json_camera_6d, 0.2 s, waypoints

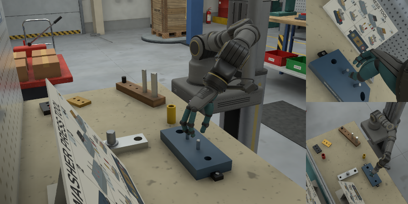R 115 74 752, -5 94 35, -86 14 -49, 26, tips 12 21 104, 20 59 105, 5 59 105. Base. Camera 442, -3 -92 -38
{"arm": {"position": [0.115, 0.074, 0.752], "rotation": [0.503, 0.322, -0.802, -0.863, 0.137, -0.486], "gripper": 0.026, "thumb": [0.012, 0.021, 0.104], "index": [0.020, 0.059, 0.105], "middle": [0.005, 0.059, 0.105]}, "base": [0.000, 0.000, 0.000]}

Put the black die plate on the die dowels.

{"arm": {"position": [0.067, 0.042, 0.759], "rotation": [0.490, 0.333, -0.806, -0.871, 0.142, -0.471], "gripper": 0.059, "thumb": [0.012, 0.002, 0.104], "index": [0.020, 0.077, 0.105], "middle": [0.006, 0.077, 0.105]}, "base": [0.000, 0.000, 0.000]}
